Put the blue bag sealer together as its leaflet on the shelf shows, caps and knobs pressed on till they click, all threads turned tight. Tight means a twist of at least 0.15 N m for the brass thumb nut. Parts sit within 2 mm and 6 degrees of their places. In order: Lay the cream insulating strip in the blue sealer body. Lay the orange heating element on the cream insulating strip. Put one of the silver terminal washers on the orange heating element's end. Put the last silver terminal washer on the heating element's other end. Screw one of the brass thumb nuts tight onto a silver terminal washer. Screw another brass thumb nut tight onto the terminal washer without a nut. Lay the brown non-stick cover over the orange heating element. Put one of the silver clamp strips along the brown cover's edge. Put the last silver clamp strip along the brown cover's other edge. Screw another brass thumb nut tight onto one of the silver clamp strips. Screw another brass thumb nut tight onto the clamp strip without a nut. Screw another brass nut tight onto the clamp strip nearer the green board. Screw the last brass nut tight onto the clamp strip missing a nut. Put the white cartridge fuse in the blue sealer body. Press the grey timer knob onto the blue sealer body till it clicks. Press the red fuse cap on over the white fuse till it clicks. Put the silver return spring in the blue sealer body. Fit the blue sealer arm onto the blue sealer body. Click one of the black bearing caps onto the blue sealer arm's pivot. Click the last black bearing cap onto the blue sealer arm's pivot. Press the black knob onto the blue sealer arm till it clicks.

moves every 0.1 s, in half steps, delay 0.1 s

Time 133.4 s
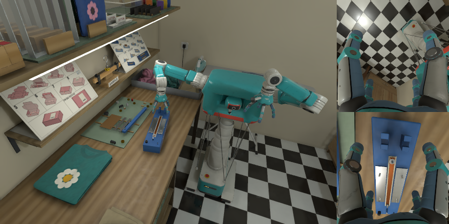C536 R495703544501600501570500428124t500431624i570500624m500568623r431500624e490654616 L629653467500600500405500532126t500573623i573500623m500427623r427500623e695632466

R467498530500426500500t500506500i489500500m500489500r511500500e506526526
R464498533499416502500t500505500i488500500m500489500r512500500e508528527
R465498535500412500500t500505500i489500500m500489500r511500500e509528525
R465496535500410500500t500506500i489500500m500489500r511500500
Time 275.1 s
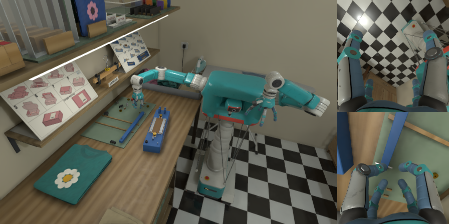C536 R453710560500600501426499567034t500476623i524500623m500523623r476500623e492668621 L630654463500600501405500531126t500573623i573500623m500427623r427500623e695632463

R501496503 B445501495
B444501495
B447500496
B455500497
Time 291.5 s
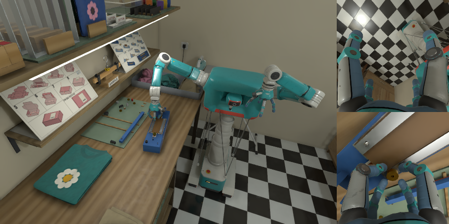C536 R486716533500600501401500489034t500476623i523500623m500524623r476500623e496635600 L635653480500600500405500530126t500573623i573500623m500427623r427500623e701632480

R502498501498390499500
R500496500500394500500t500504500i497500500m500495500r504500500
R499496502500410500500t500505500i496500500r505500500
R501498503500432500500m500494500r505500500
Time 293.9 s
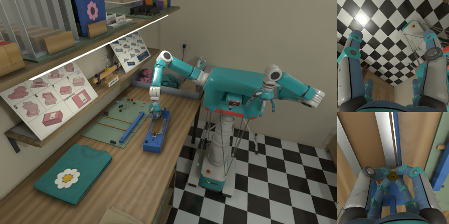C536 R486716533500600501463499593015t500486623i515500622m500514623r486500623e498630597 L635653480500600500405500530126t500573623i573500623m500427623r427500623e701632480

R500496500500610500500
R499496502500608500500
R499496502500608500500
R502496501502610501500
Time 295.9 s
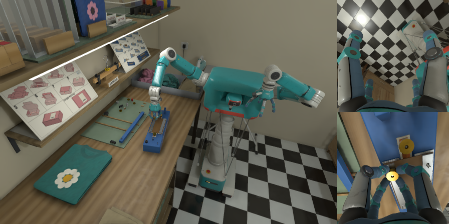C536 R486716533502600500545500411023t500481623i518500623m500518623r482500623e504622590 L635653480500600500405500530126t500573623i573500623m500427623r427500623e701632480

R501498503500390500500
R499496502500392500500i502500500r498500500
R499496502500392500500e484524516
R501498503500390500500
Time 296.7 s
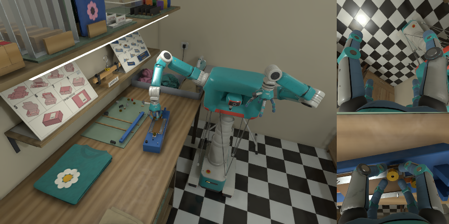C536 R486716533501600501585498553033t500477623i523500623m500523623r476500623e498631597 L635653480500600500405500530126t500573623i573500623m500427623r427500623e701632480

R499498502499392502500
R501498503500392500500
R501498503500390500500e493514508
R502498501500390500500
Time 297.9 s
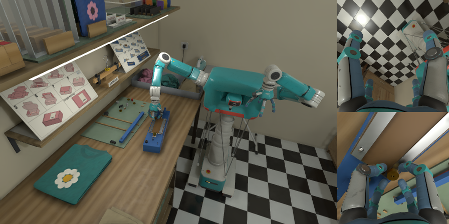C536 R486716533500600500400500510033t500476623i523500623m500523623r476500623e496635600 L635653480500600500405500530126t500573623i573500623m500427623r427500623e701632480

R499498502501390498500
R499498502501390498500
R502498501500394500500t500505500i496500500m500495500r505500500
R502498501499410502500i495500500m500494500
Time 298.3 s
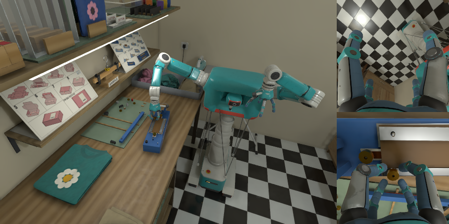C536 R486716533501600500426501433033t500476623i523500623m500523623r476500623e495635600 L635653480500600500405500530126t500573623i573500623m500427623r427500623e701632480

R499496502500432500500t500506500i495500500r506500500
R499496502500462500500t500505500i495500500m500494500r506500500
Rt500505500i495500500m500494500r506500500
Rt500506500i497500500m500494500r506500500
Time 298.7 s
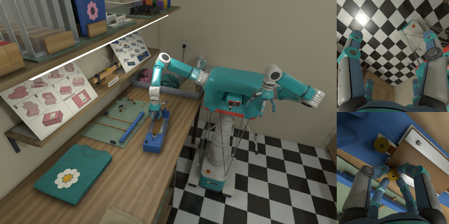C536 R485716533501600500469500405021t500483623i519500623m500518624r482500624e495636600 L635653480500600500405500530126t500573623i573500623m500427623r427500623e701632480

Rt500500499i500500499m500499499
R502498501498504499500t500507496i489500495m500488494r510500495
R502500501499526497500t500514492i480500489m500479488r518500489
R502498501499554497500m500480489
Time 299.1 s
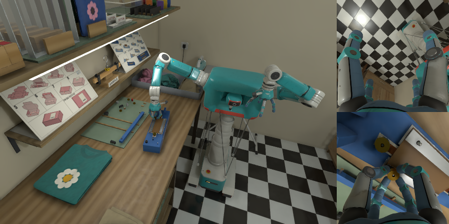C536 R485716533501600500468500405019t500484624i518500623m500516624r485500624e495636601 L635653480500600500405500530126t500573623i573500623m500427623r427500623e701632480

R502496501500580500500i482500491
R502496501500600500500e499500502
R502496501500608500500r517500490
R502498501500610500500i482500491m500481489r518500490
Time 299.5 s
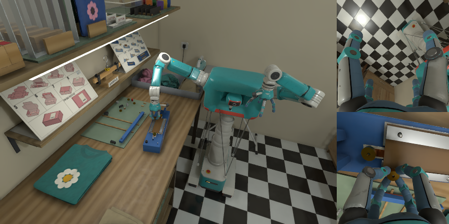C536 R486716533501600499422500437016t500485623i516500623m500515623r486500623e495635600 L635653480500600500405500530126t500573623i573500623m500427623r427500623e701632480

R500496500500610500500t500513493i482500490m500480489
R500496500500610500500t500514493i481500490r519500489
R500498500500610500500m500480488
R500498500500610500500t500516491i479500488m500478486r521500487e502498496
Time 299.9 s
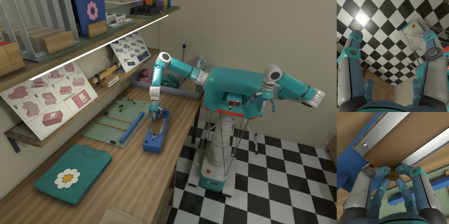C536 R486716533500600500401500515016t500485623i516500623m500515623r486500623e496634600 L635653480500600500405500530126t500573623i573500623m500427623r427500623e701632480

R500496500500610500500t500517490i477500486m500476485r523500485
R499496502500610500500
R499498502500608500500
R499498502500610500500
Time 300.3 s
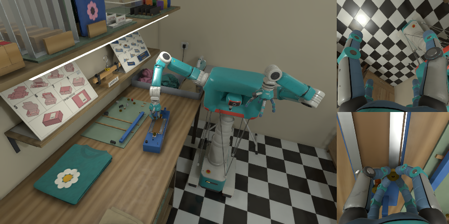C536 R486716533500600500445500583016t500485623i515500623m500515623r486500623e497633599 L635653480500600500405500530126t500573623i573500623m500427623r427500623e701632480

R499496502502610501500
R499496502502610501500e505490491
R499496502500610500500
R499498502500610500500
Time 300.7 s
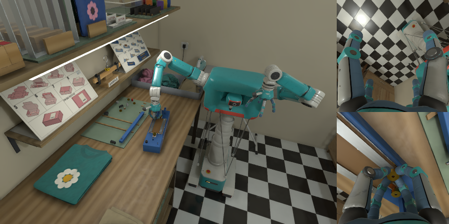C536 R486716533500600502514498599016t500485623i515500623m500515623r486500623e498630596 L635653480500600500405500530126t500573623i573500623m500427623r427500623e701632480

R501498503502610501500
R501496503502610501500
R501496503500610500500
R501498503500610500500
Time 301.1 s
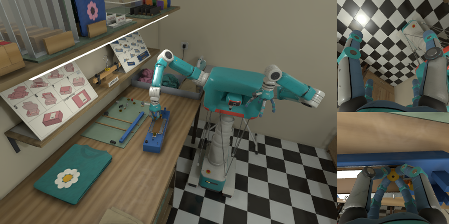C536 R486716533501600502588498547016t500485623i515500623m500515623r486500623e500627593 L635653480500600500405500530126t500573623i573500623m500427623r427500623e701632480

R501498503500608500500e511488488
R501496503500608500500e504496497
R501496503500610500500e499500502
R501498503500610500500e499500502
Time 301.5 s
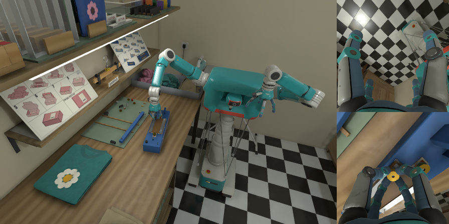C536 R485716533502600502594499467016t500485623i515500623m500515623r486500623e502624591 L635653480500600500405500530126t500573623i573500623m500427623r427500623e701632480

R503496504500610500500e499500502
R504496502500606500500t500513494i483500491m500481490r518500490
R504498502500590500500t500504498i494500497m500493497r507500497
R504496502500564500500t500499500i501500500m500501500r499500500
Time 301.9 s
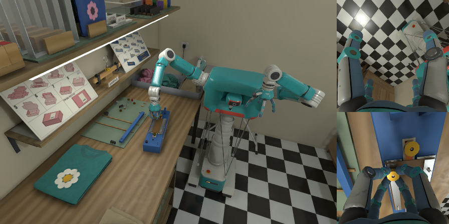C536 R485716533502600501540500408016t500485623i515500623m500515623r486500623e503623591 L635653480500600500405500530126t500573623i573500623m500427623r427500623e701632480

R502498501500512500500t500498500i502500500m500502500r498500500
R502498501500460500500t500497500i503500500m500503500r498500500e488516514
R501498503500422500500t500496500i504500500m500504500r497500500
R501498503500400500500t500493499i507500500m500507499r493500499
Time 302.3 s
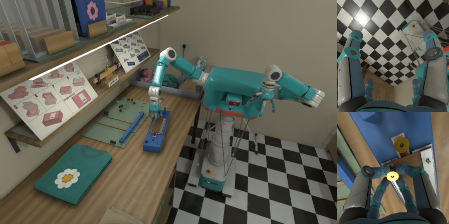C536 R486716533502600500528500404021t500482623i517500623m500517624r482500624e504622590 L635653480500600500405500530126t500573623i573500623m500427623r427500623e701632480

R500496500500392500500i505500500r493500499
R500496500500390500500t500497500m500504500r495500500
R499498502500390500500r498500500
R499498502500390500500
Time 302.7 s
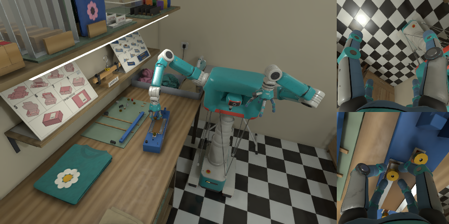C536 R486716533502600501588499453034t500476623i523500623m500523623r476500623e500627594 L635653480500600500405500530126t500573623i573500623m500427623r427500623e701632480

R501498503500390500500
R501498503500390500500
R500496500500392500500
R500496500500392500500e490516510
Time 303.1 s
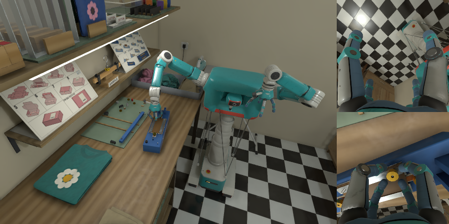C536 R486716533501600502594499534034t500476623i523500623m500524623r476500623e498630596 L635653480500600500405500530126t500573623i573500623m500427623r427500623e701632480

R501498503500390500500
R501498503498390499500
R502496501498390499500
R502498501500390500500
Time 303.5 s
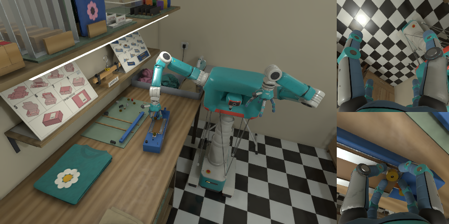C536 R486716533500600502539499592034t500476623i523500623m500524623r476500623e497633598 L635653480500600500405500530126t500573623i573500623m500427623r427500623e701632480

R501498503500392500500
R499498502500392500500
R499498502500390500500
R502496501500390500500e495512509
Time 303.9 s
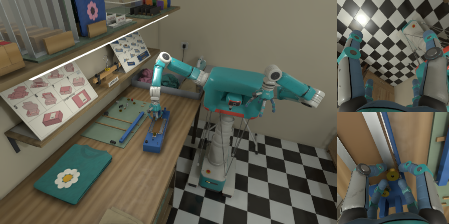C536 R486716533499600501468499595034t500476623i523500623m500524623r476500623e496634599 L635653480500600500405500530126t500573623i573500623m500427623r427500623e701632480

R502496501500390500500
R501498503500390500500
R499498502498390499500
R500498500498390499500
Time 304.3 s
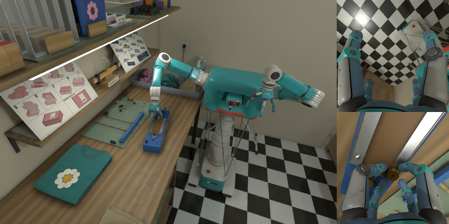C536 R486716533500600500405500530034t500476623i523500623m500524623r476500623e495635600 L635653480500600500405500530126t500573623i573500623m500427623r427500623e701632480

R500496500500390500500
R501496503500390500500
R501498503500390500500
R499498502500394500500t500504500i496500500m500496500r503500500
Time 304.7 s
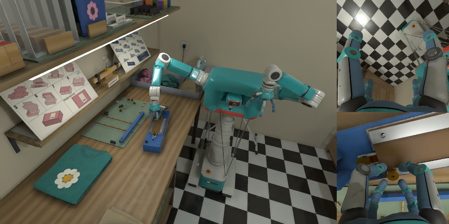C536 R486716533501600499414500449034t500476623i523500623m500524623r476500623e495636601 L635653480500600500405500530126t500573623i573500623m500427623r427500623e701632480

R500498500500410500500t500505500m500495500r504500500
R502498501500432500500t500505500i496500500m500495500r504500500
R502496501499462502500t500505500i495500500m500495500r504500500
Rt500505500m500495500r504500500
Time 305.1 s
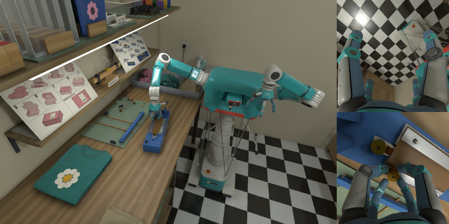C536 R486716533502600500464501407026t500481623i520500623m500520623r479500623e495636600 L635653480500600500405500530126t500573623i573500623m500427623r427500623e701632480

Rt500505500i495500500m500494500r504500500
Rt500502500i495500500m500499500r505500500
R499498502501506498500t500500499i500500499r505500500
R499498502501526498500t500505498i495500498m500492497r504500498
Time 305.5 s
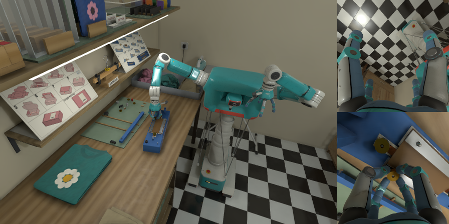C536 R486716533501600500469500405020t500484624i517500624m500517624r483500623e495636601 L635653480500600500405500530126t500573623i573500623m500427623r427500623e701632480

R499498502500552500500t500512494i486500492m500482491r513500493
R500498500500580500500t500517491i476500487m500475486r520500488
R500498500500600500500t500513493i481500490m500480489r515500491
R500496500500608500500r514500492
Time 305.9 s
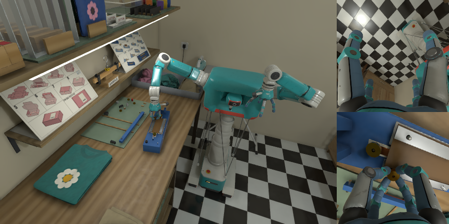C536 R486716533502600500436501423017t500486623i516500623m500516624r485500622e495636600 L635653480500600500405500530126t500573623i573500623m500427623r427500623e701632480

R499496502500610500500t500514493i482500490m500480489r516500491
R499496502500610500500t500515492i480500489m500478488r518500490
R499496502500610500500t500517491i477500487m500476486r520500488
R499496502500610500500t500518490i476500486m500475485r521500487
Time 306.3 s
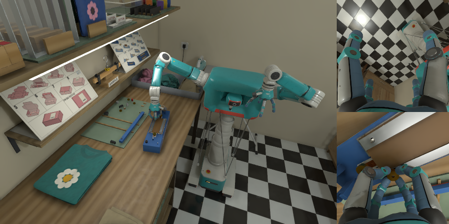C536 R486716533501600499400501494016t500485623i515500623m500515623r485500622e496634600 L635653480500600500405500530126t500573623i573500623m500427623r427500623e701632480

R499496502502610501500
R499498502502610501500i477500486
R499498502500610500500
R499496502500610500500
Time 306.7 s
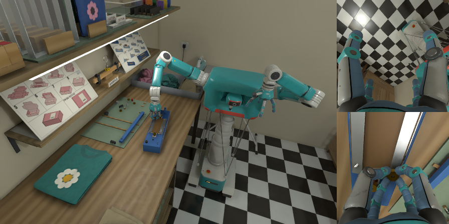C536 R486716533500600500422500562016t500486623i515500623m500515623r485500622e497631598 L635653480500600500405500530126t500573623i573500623m500427623r427500623e701632480

R499496502500610500500e506490489
R499498502502610501500
R499498502500610500500
R499496502500610500500
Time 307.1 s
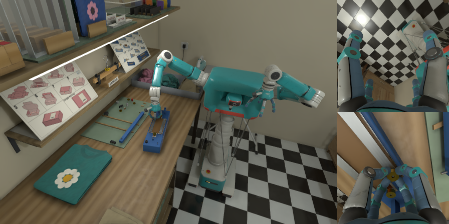C536 R486716533500600501493499600016t500486623i515500623m500515623r485500622e499628595 L635653480500600500405500530126t500573623i573500623m500427623r427500623e701632480

R501496503500610500500
R501498503502610501500
R501498503502610501500e509490489
R501496503500610500500e497502501
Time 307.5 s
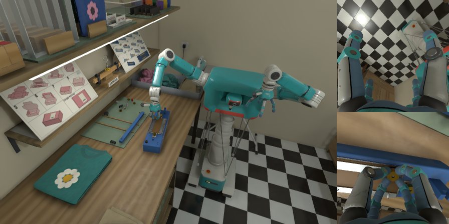C536 R485716533500600502576499564016t500486623i515500623m500515623r485500622e502624591 L635653480500600500405500530126t500573623i573500623m500427623r427500623e701632480

R501496503498604499500e499502502
R501498503500580500500e499502502
R502496501500554500500
R502498501500540500500
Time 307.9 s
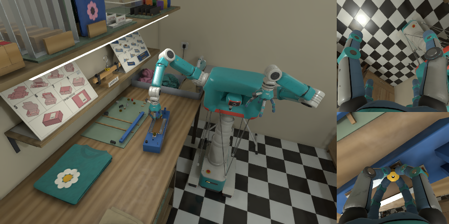C536 R485716533501600502600499497017t500486623i515500623m500516624r485500622e502624591 L635653480500600500405500530126t500573623i573500623m500427623r427500623e701632480

R502496501500536500500
R502496501500536500500m501474483e499502502
R502498501500542500500e494506506
R502496501500568500500m501475484e495504504
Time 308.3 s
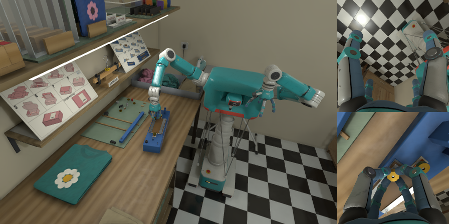C536 R485716533501600502595499468015t500486623i515500623m500515623r485500622e503623591 L635653480500600500405500530126t500573623i573500623m500427623r427500623e701632480

R500496500500594500500e501498498
R500498500500608500500m501476485e502500501
R502496501500482500500e499502502
hold
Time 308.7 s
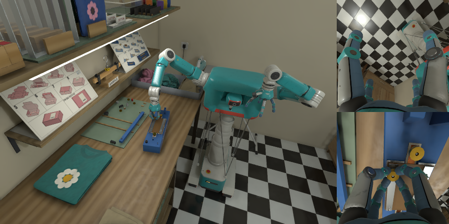C536 R485716533502600501566500425015t500486623i514500622m500515623r485500622e503624591 L635653480500600500405500530126t500573623i573500623m500427623r427500623e701632480

hold
hold
hold
R502498501500516500500
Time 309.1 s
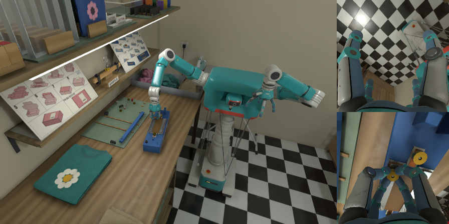C536 R486716533502600502578500438015t500486623i514500622m500515623r485500622e502624591 L635653480500600500405500530126t500573623i573500623m500427623r427500623e701632480

R502498501500530500500e500498500
R502496501500528500500
R501498503500518500500e494506506
R502498501500510500500
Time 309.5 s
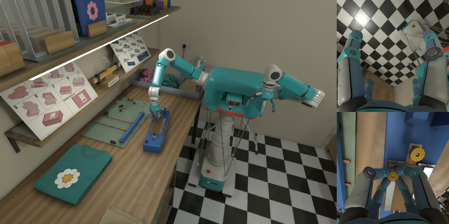C536 R486716533502600502567500426015t500486623i514500622m500515623r485500622e502624591 L635653480500600500405500530126t500573623i573500623m500427623r427500623e701632480

hold
hold
R502496501499518502500
R502496501497538501500
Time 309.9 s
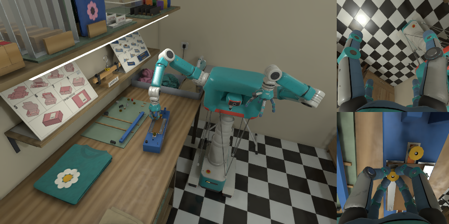C536 R486716533502600502564500423015t500486623i514500622m500515623r485500622e502624592 L635653480500600500405500530126t500573623i573500623m500427623r427500623e701632480

R502496501497556501500
R502496501500564500500i478499486m501476486r521499488
R500496500500550500500i478499486m501476485r521499488
R500496500500528500500
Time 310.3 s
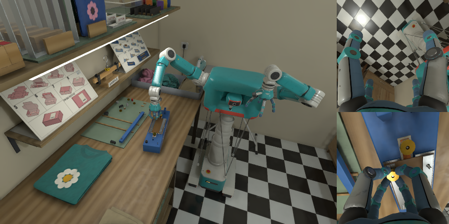C536 R486716533501600500532500405016t500486623i514500622m500515623r485500622e504622590 L635653480500600500405500530126t500573623i573500623m500427623r427500623e701632480

R501498503500500500500
Ri477499486m501476485r521499487
Ri477499486m501476485r521499487
Ri478499486m501476485r521499487
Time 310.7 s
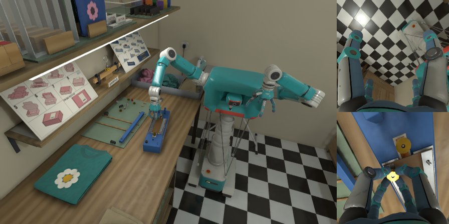C536 R486716533501600500526500403016t500486623i514500622m500515623r485500622e505621589 L635653480500600500405500530126t500573623i573500623m500427623r427500623e701632480

Ri478499486m501476485r521499487
Rt500518489i478499486m501476485r521499487
R501498503500506500500i478499486m501476485r521499487
R501498503500512500500i478498486m501476485r521498487
R502496501500512500500i478498486m501476485r521498488
R502496501500510500500i478498486m501476485r521498487
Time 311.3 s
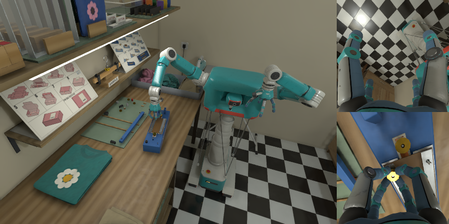C536 R486716534501600500523500403016t500486623i514500622m500515623r485500622e505621589 L635653480500600500405500530126t500573623i573500623m500427623r427500623e701632480

R500498500500508500500i478498486m501476485r521498487
Ri478498486m501475485r522498487
Ri478498486m501475485r522498487
Ri478498486m501475485r522498487
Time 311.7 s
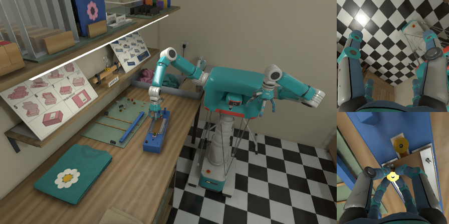C536 R486716534501600501519500402016t500486623i514500622m500515623r484500622e505621589 L635653480500600500405500530126t500573623i573500623m500427623r427500623e701632480

Rt500517490i479498487m501476486r521498488
Rt500509496i489499495m501488494r511499495
Rt500499500i500500501m500500501r500500501
Rt500498500i501500500m500501500r499500500
R500498500t500497500i503500500m500502500r498500500
Rt500497499i503500499m500503499r497500499
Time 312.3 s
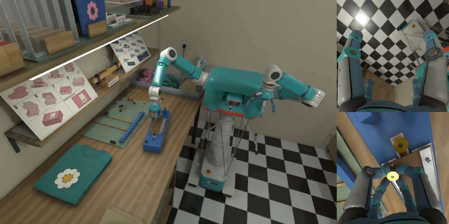C536 R486716533501600500518500402021t500483624i517500624m500517624r483500623e505621589 L635653480500600500405500530126t500573623i573500623m500427623r427500623e701632480

R501498503t500494499i506500499m500506499r493500499
Rr495500500
Rt500497500i504500500r497500501
Rm500501500
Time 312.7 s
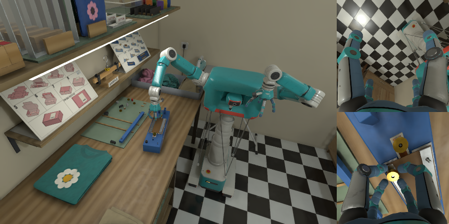C536 R486716534501600500518500402031t500477623i522500622m500522623r477500622e505620588 L635653480500600500405500530126t500573623i573500623m500427623r427500623e701632480

hold
hold
R500490500t500499500i502500501m500502500r499500500
R500482500
R501476503
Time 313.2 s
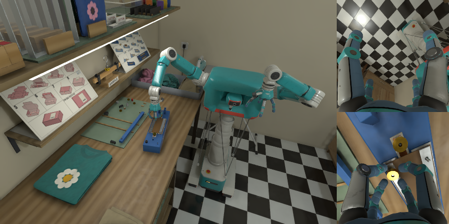C536 R486716533501600501518500402032t500477623i523500623m500523623r477500623e505620589 L635653480500600500405500530126t500573623i573500623m500427623r427500623e701632480

R499470506i500500499m500500501
R492456527500498500500i499500500m500499500
R483448552500490500500m500499500
R476460572500464500500
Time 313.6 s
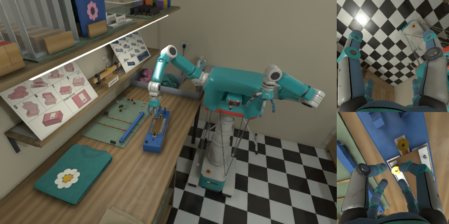C536 R484707537501600500519500402034t500476623i524500623m500524624r476500623e506618594 L635653480500600500405500530126t500573623i573500623m500427623r427500623e701632480

R472476580500436500500
R471488582500416500500
R472494583502406501500
R471496585502404501500i501500500
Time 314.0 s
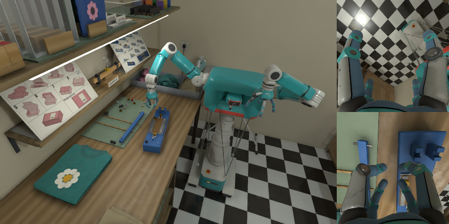C536 R478703554502600500565499424034t500476623i523500623m500524623r476500623e506619611 L635653480500600500405500530126t500573623i573500623m500427623r427500623e701632480

R470496584502404501500
R470498584502402501500
R471498582503402499500
R471498582503402499500
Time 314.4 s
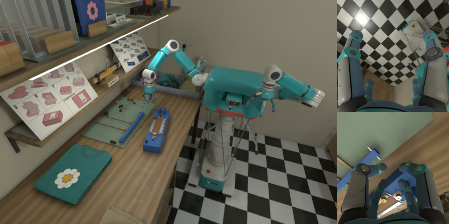C536 R472703570501600501597499478034t500476623i524500623m500524623r476500623e511617621 L635653480500600500405500530126t500573623i573500623m500427623r427500623e701632480

R470498584500402500500
R471496585500402500500
R472496583502404501500
R471498582503402499500
